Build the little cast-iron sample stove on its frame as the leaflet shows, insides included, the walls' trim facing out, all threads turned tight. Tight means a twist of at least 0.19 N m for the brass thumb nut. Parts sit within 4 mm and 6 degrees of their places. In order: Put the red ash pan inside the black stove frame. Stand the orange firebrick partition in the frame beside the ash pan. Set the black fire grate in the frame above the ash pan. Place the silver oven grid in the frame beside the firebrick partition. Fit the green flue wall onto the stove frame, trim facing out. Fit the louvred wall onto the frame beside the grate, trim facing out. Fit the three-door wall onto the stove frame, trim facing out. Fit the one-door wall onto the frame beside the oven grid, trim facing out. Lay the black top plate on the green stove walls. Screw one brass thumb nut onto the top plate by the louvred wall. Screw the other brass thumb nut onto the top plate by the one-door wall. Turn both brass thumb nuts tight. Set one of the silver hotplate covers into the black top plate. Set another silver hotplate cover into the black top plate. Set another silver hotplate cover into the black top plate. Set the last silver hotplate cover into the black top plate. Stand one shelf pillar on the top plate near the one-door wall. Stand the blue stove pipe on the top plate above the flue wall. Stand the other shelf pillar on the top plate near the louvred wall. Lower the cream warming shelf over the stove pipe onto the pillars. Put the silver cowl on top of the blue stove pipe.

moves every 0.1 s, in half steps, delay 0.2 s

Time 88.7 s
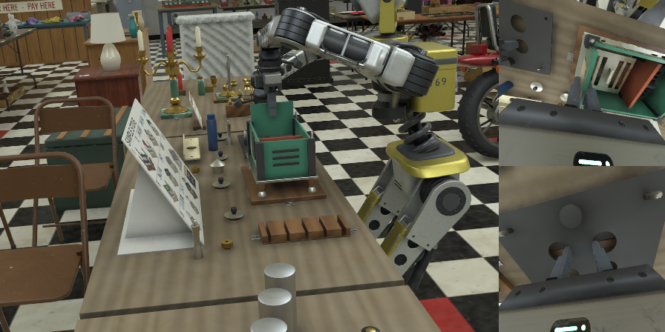C518 R506646741500600500488500599038e557572787 L512608682500600500511500401008e526538612

L498540499
L498522499
L498510499500500500510
L498502499499500502509
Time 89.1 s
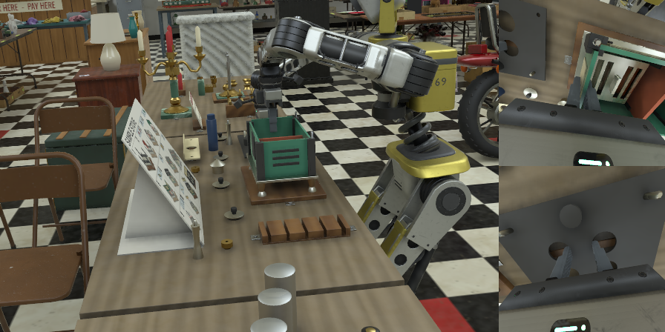C518 R506646741500600500488500599038e557572787 L511618682500600500511500401008e524543613

hold
hold
hold
hold
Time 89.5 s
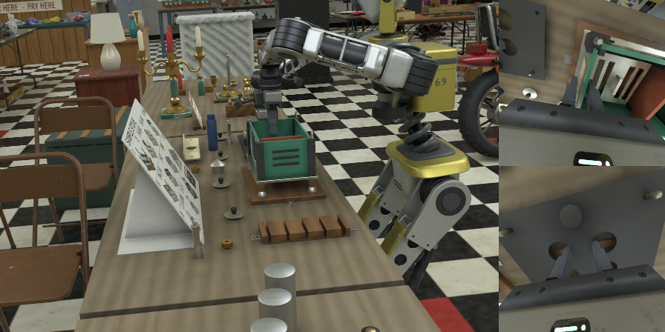C518 R506646741500600500488500599038e557572787 L511619682500600500511500401018e524544613

hold
hold
hold
R500474500 L502476501
R498446499 L500448500
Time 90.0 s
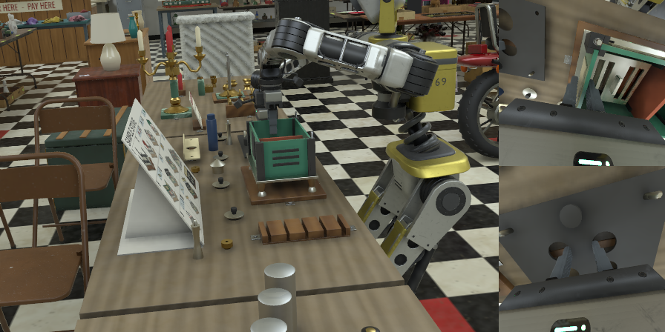C518 R506646741500600500488500599038e557572787 L511619682500600500511500401017e524544614

R492406498 L501424496
R490372497 L500420485500498500527
R485358494499500504500 L491442450
R484362481 L481470410501496498500
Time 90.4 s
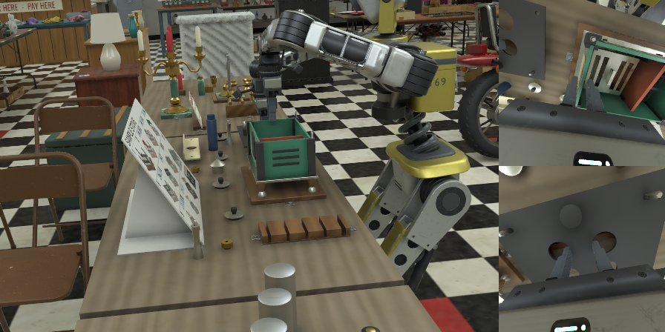C518 R505634741501600500489500599038e559570788 L511607681500600500511500401017e525539612

R487378451 L476490383501494498500
R491396419e430478468 L474498377500496500500
R494424393499500504500e415472456 L474500375500496500500
R498446379 L474502375498494499500
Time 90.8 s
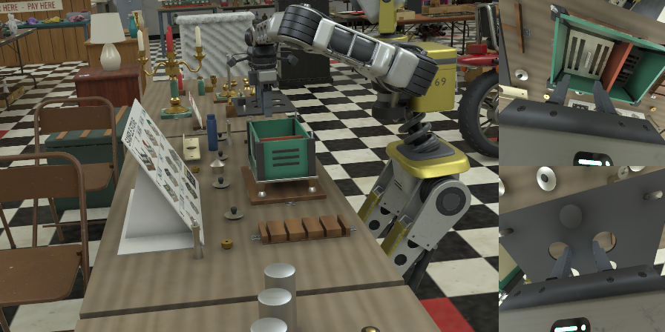C518 R503608734500600500489500599038e554567786 L507601662500600500515500401044e528535596

R504460372 L474506375498494499500e538506409
R508466372 L474508377500494500500
R512472373 L474510377500494500500
R515476371 L474516377
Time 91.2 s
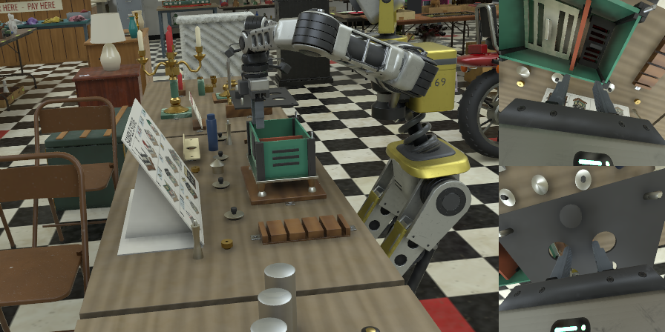C518 R502599708499600500489500599038e534562774 L500602635500600500518500402044e534537575

R519478370498498499500 L474520377498494501500
R521482371 L473522379499494502500
R523484371 L473526379500494500500
R522486375501498498500 L473530380500494500500e533524462
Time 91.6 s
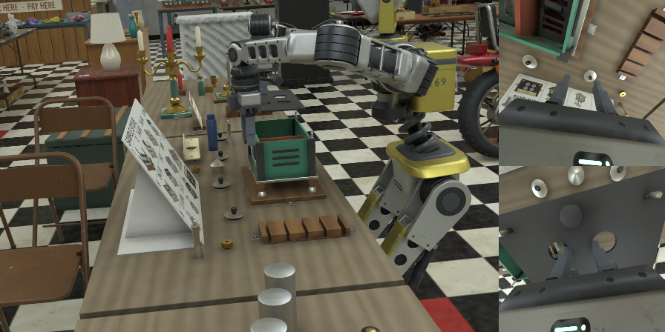C518 R506596681499600500489500599038e517558753 L494606608500600500523500403044e543542558

R519494395 L474538383498492499500e527522470
R514506419498500499500 L473546387498492501500e519528476
R508520457 L474556391499492502500e514532481
R502528484 L476566398500492500500
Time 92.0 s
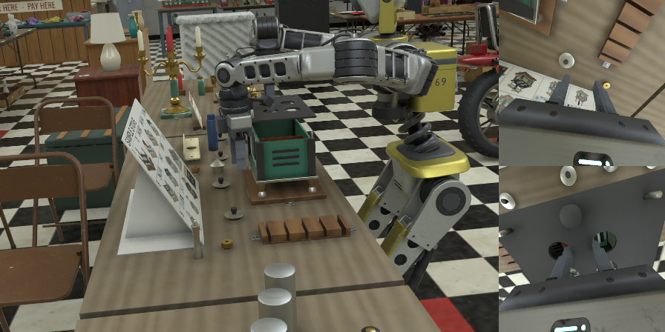C518 R510596657500600501488499599038e509555729 L488613582501600500527500404044e550548549

R499518498 L479572409498490499500
L481572424498490501500
R500490500 L486560444
L491542464499496502500
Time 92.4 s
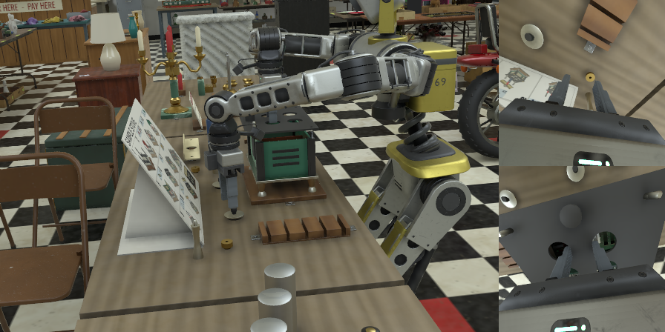C518 R510603653500600500489500599038e508558724 L483628561501600500534500406044e551556546

L494520484
L497506495
hold
hold
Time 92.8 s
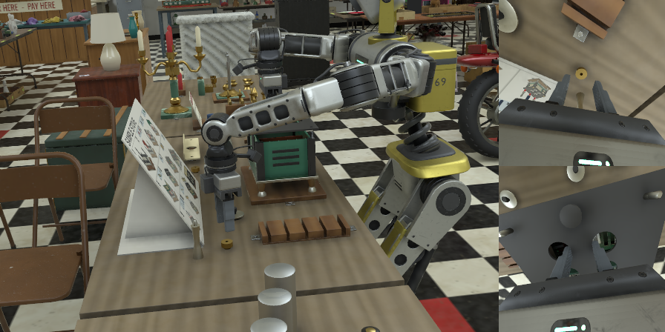C518 R510603653500600500489500599038e508558724 L481636555500600500536500407044e550561547

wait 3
R502498501 L502514501
R502506501 L502532501500498500500
R502510501 L501542502
R502506501 L501542502
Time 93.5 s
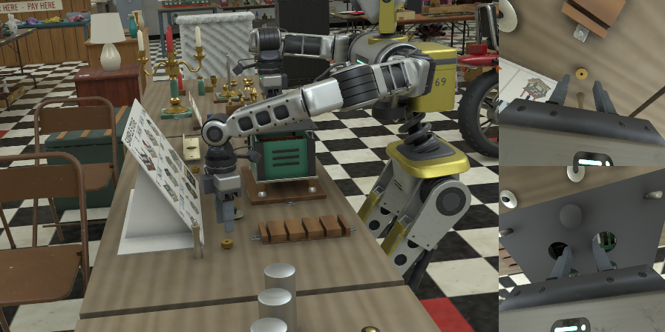C518 R510603653500600500489500599038e508558724 L481637555500600500536500407044e550561547

R502500501 L500538500
L500530500
L500516500
hold
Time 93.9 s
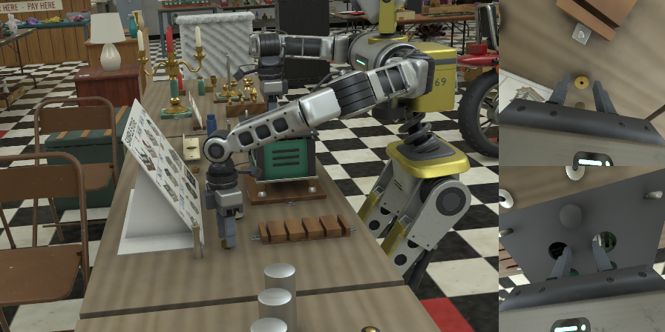C518 R511607653500600500489500599038e508560724 L481646555500600500537500407044e548565548

hold
L502498501500500500460
L502498501500500500460
L500500500500500500471
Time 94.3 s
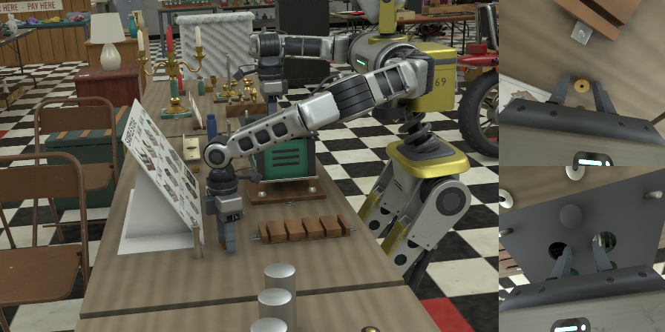C518 R511607653500600500489500599038e508560724 L481648555500600500537500407044e548566548

hold
hold
hold
R502500501
R502508501
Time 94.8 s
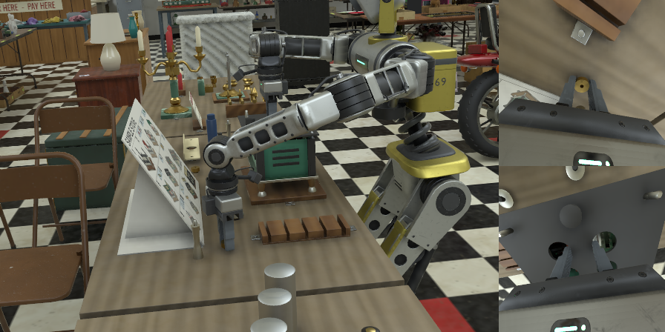C518 R511607653500600500489500599038e508560724 L481648555500600500537500407024e548566548

R500506500
R500504500500500500510
hold
hold
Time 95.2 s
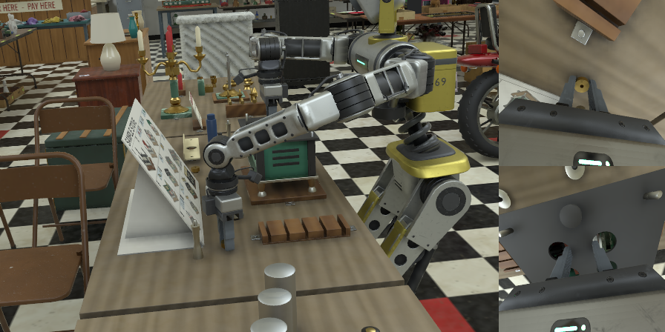C518 R510609653500600500489500599038e508562725 L481648555500600500537500407024e548566548

hold
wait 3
R500478500 L502474501
R496456499 L505448505
R473448501499502502500 L521430529500494500500
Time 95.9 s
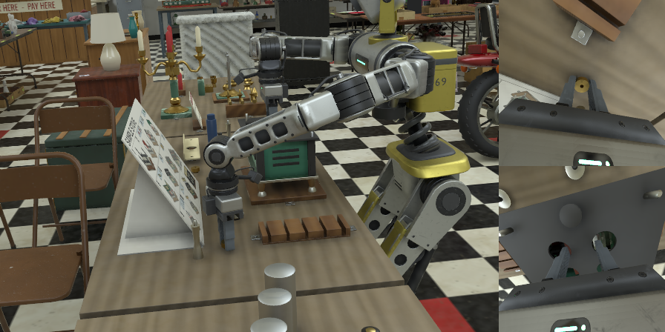C518 R511609653500600500489500599048e508562725 L481648555500600500537500407024e547567548

R444454501499506502496e504470499 L539428554500488500500e533456480
R412470503499508504500 L554430573500484500500e539456480
R392488508501510504500 L563434586502482501500e536464483
R386508521501512504500 L566436591502482499500e530470488
